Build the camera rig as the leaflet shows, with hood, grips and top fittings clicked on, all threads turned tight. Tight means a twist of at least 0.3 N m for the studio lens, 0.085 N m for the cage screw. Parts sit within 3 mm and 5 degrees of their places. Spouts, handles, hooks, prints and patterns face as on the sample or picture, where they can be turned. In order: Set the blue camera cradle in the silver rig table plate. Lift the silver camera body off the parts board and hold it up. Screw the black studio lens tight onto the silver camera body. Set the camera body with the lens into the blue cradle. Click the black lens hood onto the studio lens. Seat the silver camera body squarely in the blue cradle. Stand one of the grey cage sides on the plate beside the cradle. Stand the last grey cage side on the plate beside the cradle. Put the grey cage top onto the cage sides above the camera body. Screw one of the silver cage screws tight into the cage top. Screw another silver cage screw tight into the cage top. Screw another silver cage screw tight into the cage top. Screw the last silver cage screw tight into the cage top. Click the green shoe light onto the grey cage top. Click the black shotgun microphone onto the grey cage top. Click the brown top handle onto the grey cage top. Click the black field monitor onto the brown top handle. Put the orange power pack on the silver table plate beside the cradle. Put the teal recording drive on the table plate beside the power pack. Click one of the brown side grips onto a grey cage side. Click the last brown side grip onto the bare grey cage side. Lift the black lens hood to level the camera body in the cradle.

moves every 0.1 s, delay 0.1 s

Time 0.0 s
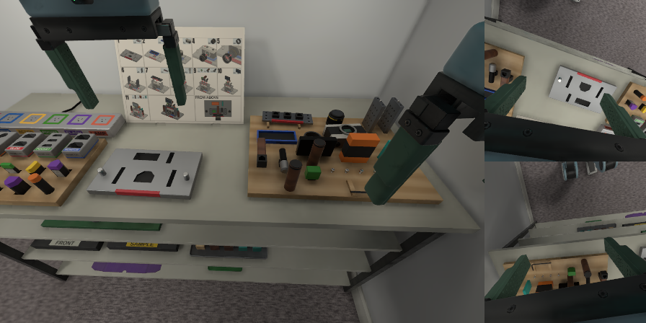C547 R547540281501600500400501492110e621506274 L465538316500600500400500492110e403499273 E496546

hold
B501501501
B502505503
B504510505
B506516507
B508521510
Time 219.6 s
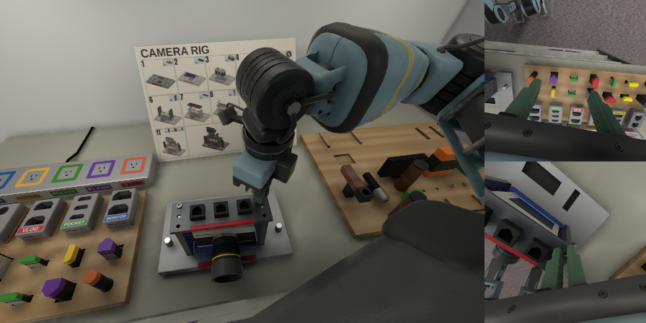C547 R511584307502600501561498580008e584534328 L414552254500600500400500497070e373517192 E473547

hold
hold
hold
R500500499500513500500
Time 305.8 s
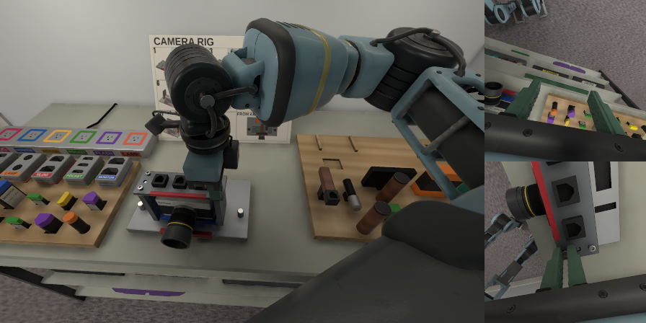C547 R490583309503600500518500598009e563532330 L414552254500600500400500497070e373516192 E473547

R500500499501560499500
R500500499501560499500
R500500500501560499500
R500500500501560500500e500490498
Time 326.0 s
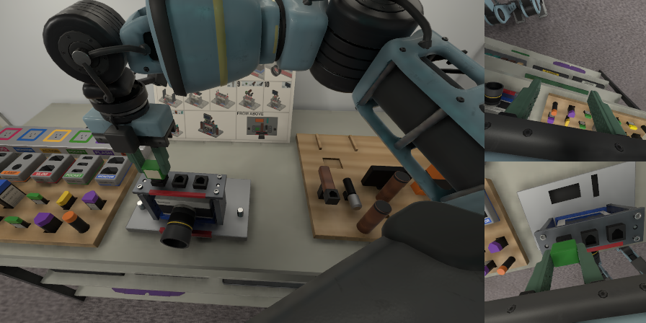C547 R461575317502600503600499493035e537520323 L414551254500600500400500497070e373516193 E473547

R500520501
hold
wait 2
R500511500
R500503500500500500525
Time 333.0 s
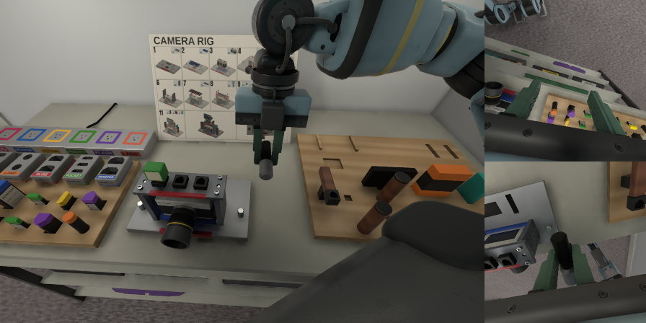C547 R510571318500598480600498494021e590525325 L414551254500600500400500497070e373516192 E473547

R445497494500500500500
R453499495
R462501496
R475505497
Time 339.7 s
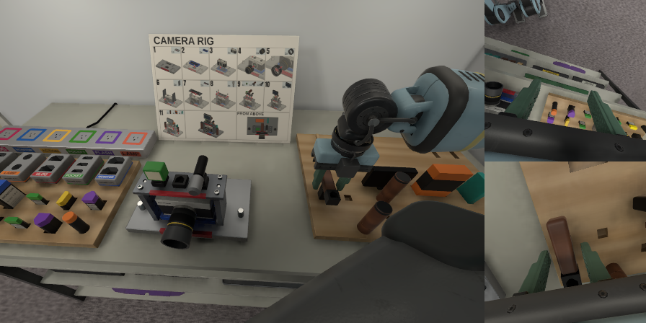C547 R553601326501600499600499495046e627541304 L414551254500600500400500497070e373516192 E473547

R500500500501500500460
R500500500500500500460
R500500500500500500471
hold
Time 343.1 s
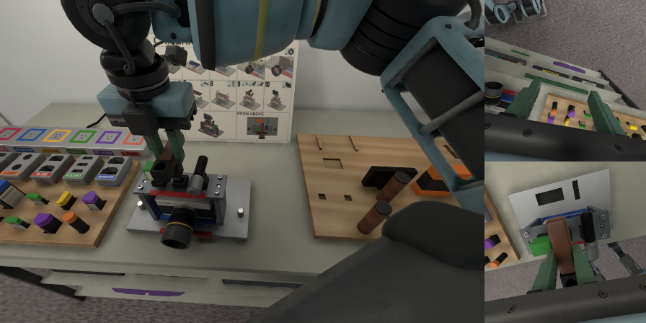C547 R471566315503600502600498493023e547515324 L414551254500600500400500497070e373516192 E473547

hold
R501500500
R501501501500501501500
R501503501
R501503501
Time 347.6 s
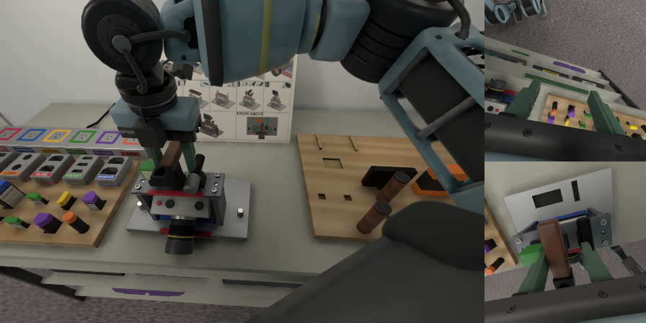C547 R472571315502600502600498492048e548518325 L414551254500600500400500497070e373516192 E473547

R507461501500504501500
R520458502500508500500
R540471506500516500500
R557488509500523500492e556492501
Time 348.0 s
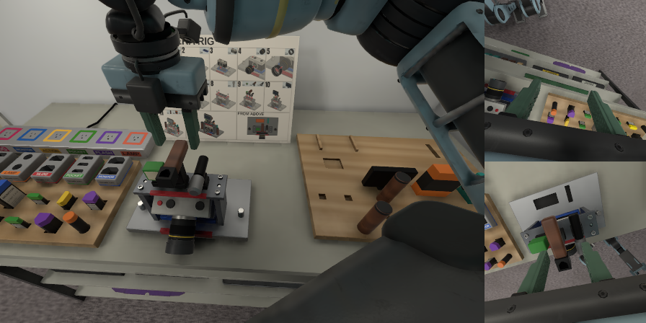C547 R476557316502600502599499487048e551511324 L414551254500600500400500497070e373516192 E473547

R564499510499525500500e564500500
R565502509499525500500e564504496
R565505509499525500500e564509492
R564507509500524499500e564511487
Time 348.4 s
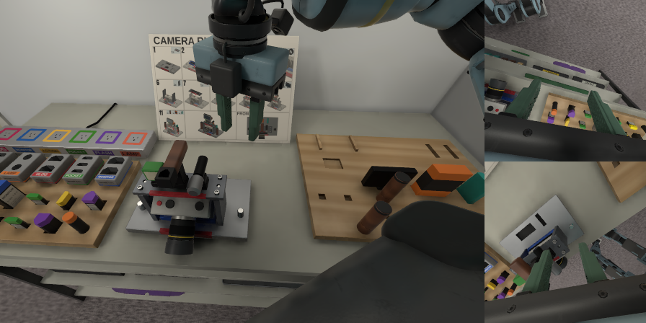C547 R505555320501600501586500449040e577511324 L414551254500600500400500497070e373516192 E473547

R565509510500523499500
R565510510500522499500
R564513509499522500500
R563515508499522500500
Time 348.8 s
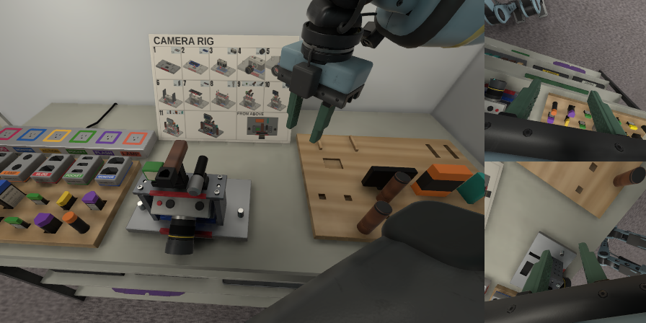C547 R529558324501600501567500426040e604517317 L414551254500600500400500497070e373516192 E473547

R563516509500521499500
R563517509500520499500
R562518508500519499500
R562519508500519499500
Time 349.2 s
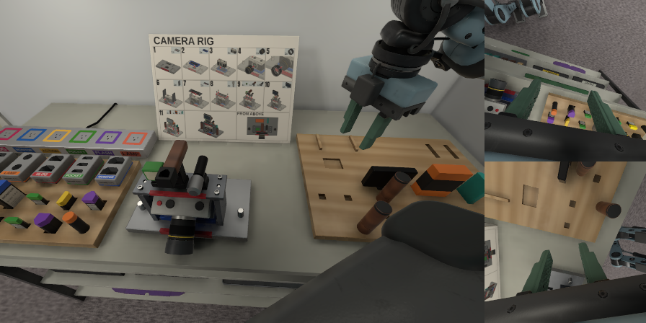C547 R559565328501600500538500407040e626530303 L414551254500600500400500497070e373516192 E473547

R562520509500519500500
R561521509500518500500
R558522508500517499500
R552523507500515499500
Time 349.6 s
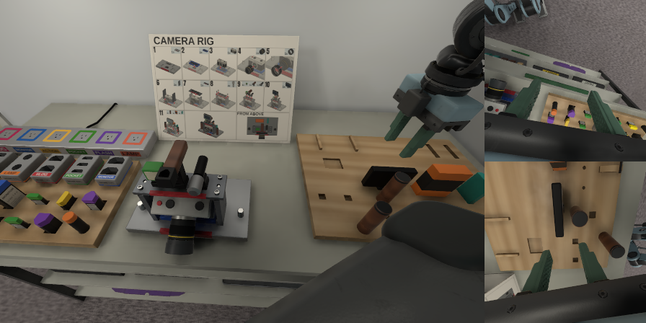C547 R585574331501600499511499401040e639543285 L414551254500600500400500497070e373516192 E473547

R539527505500511499500
R524529504500507499500
R511526503
R504521501501501500500
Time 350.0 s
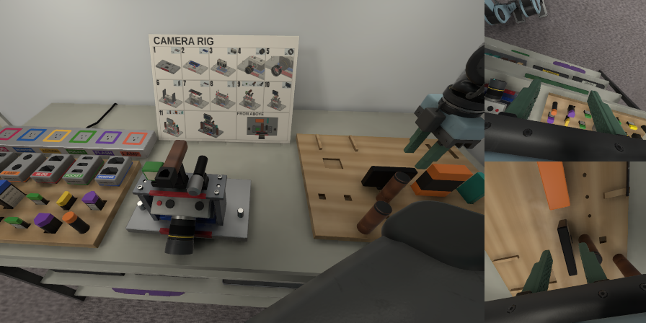C547 R600586333501600499496499400040e644547273 L414551254500600500400500497070e373516192 E473547

R500511500
R499503500500500500500
R499500500
hold
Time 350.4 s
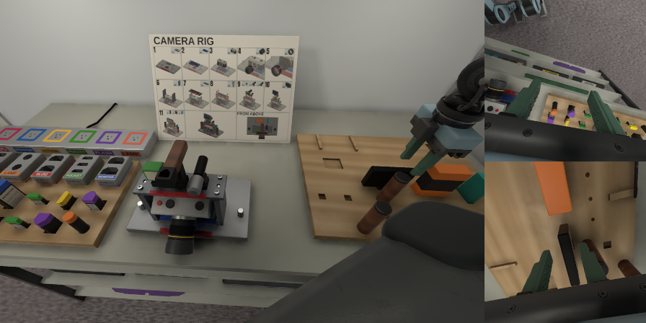C547 R600590333501600499496499400040e645548272 L414551254500600500400500497070e373516192 E473547

R500501500
R499509500
R499517500500501500500
R499522500
R499522499
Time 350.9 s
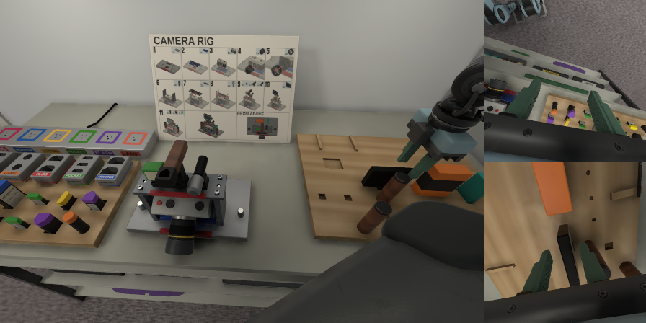C547 R600594333501600499496499400040e645548271 L414551254500600500400500497070e373516192 E473547

R499518499
R500513500
R500507500
hold
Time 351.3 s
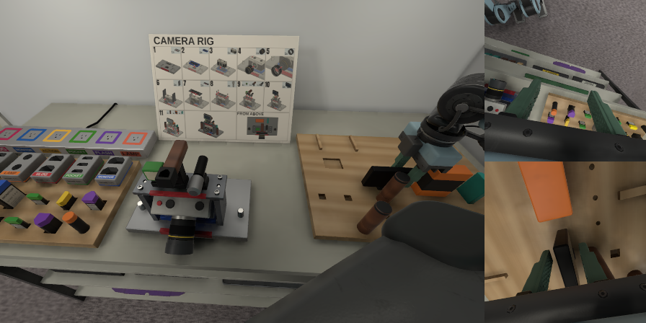C547 R600602333501600499495499400040e645547271 L414551254500600500400500497070e373516192 E473547

hold
R500500500500500499460
hold
hold
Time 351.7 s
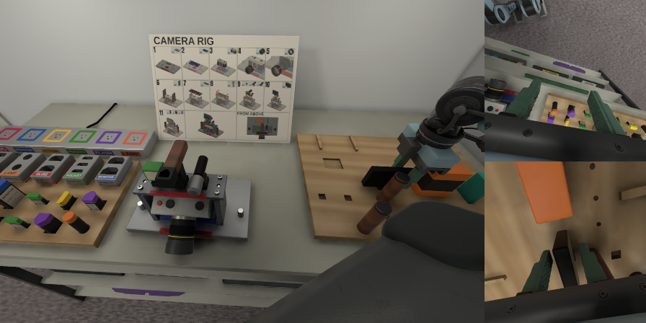C547 R600602333502600499495499400039e645547271 L414551254500600500400500497070e373516192 E473547

hold
hold
hold
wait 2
R500488500e500502500
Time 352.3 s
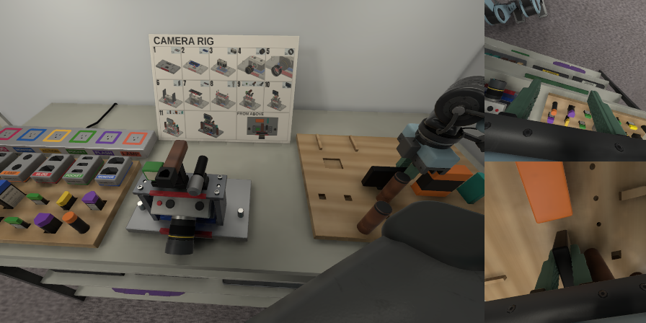C547 R600602333502600499495499400018e645547271 L414551254500600500400500497070e373516192 E473547

R500474500e499503502
R498460500e498501506
R494451501500497501500e497497511
R484449505499491501500e493491523
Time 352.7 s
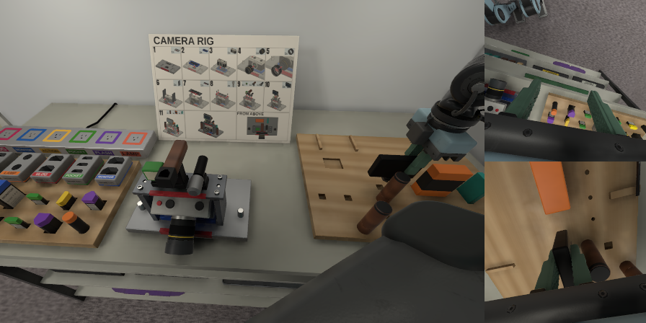C547 R600593333502600499495499400018e644548272 L414551254500600500400500497070e373516192 E473547

R472450509499485500500e488486535
R459460513500478499500
R450470516500473500500
R445477517500470500500
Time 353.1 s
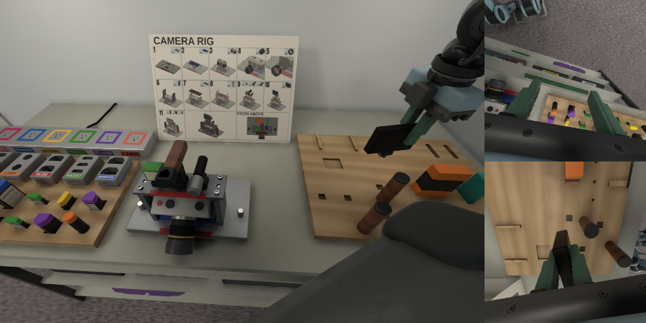C547 R588572337502600499517499401018e639542285 L414551254500600500400500497070e373516192 E473547

R443481517500469500500
R444483515500469500500
R444484512500468501500
R445485508500468501500e462479531
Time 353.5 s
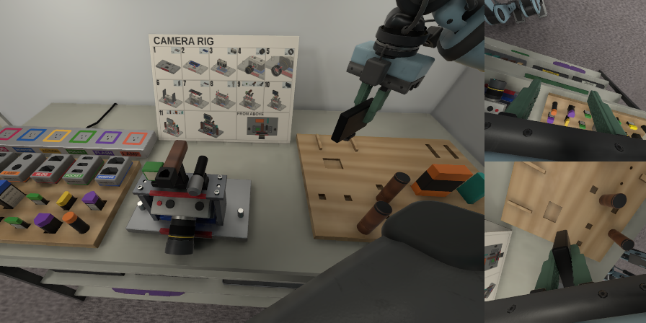C547 R562563344503600499563497423018e625533304 L414551254500600500400500497070e373516192 E473547

R447486504500469500500
R448486502500469500500
R449487500500468501500
R450488498500468501500
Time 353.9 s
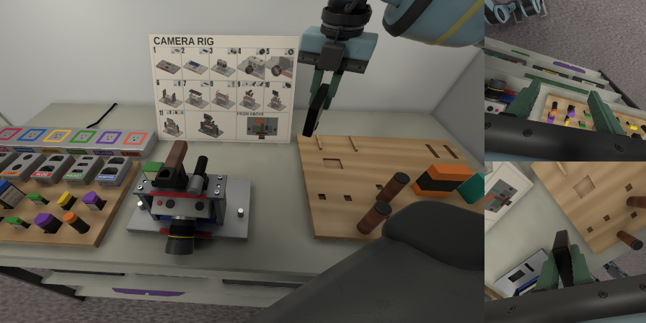C547 R539557346503600500592497460018e608525317 L414551254500600500400500497070e373516192 E473547

R450488496500468500500
R451489492500469500500e460483511
R452490488500469501500e464480506
R455491484501468501500e465485505
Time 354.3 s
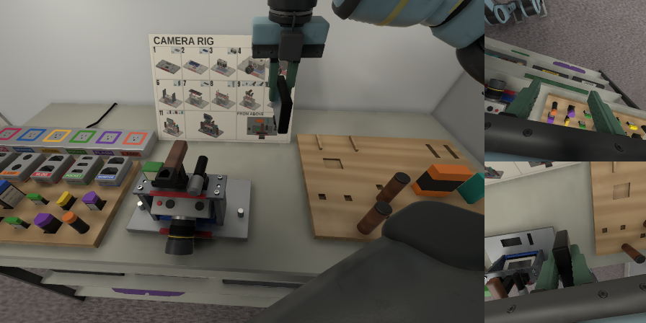C547 R518552343503600501600497506018e590519324 L414551254500600500400500497070e373516192 E473547

R456492482500468500500e462490505
R456493481500469500500
R456494479500469500500
R458495476500468500500
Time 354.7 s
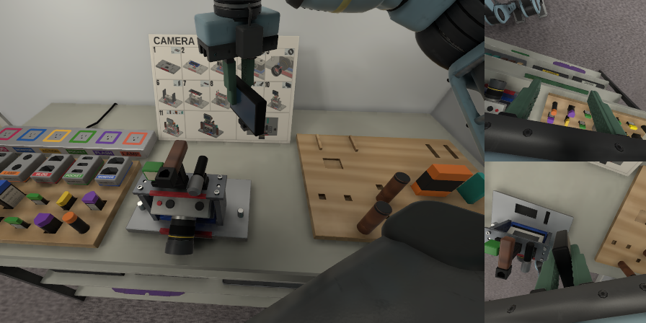C547 R498549336503600502586497551018e574514326 L414551254500600500400500497070e373516192 E473547

R459495472500468500500
R460497468500468501500e465486493
R461498465500469501500e466486491
R464497465500471500500e465492491
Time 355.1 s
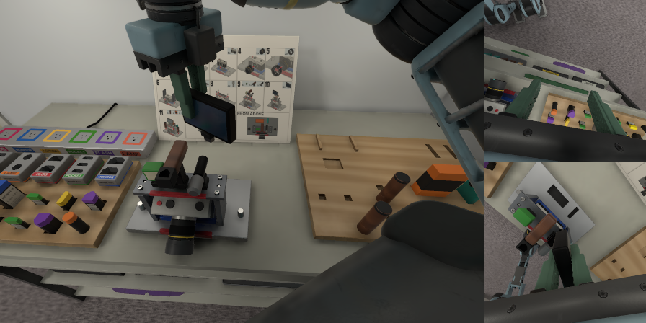C547 R481548323502600502552497585018e557511325 L414551254500600500400500497070e373516192 E473547

R467498467499473500500e466498492
R472498473499477500500
R477500478500481501500
R485506486500487501500
